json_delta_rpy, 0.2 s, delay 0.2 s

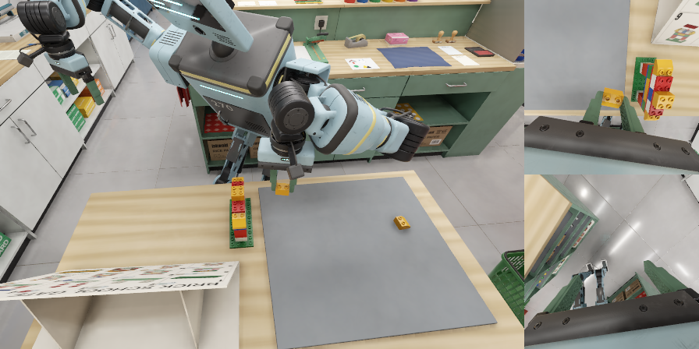R 434 -313 220, 0 0 -100, 0 -100 0, 110. L 428 351 170, 1 0 -100, 37 -93 0, 31. Base. Camera 789 495 625, -60 -33 -73, -49 87 0

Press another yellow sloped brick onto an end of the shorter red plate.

{"left": {"position": {"x": 6.2, "y": -40.1, "z": -2.4}, "rotation": {"roll": -0.2, "pitch": 0.0, "yaw": 4.4}, "grip": 0.01}}
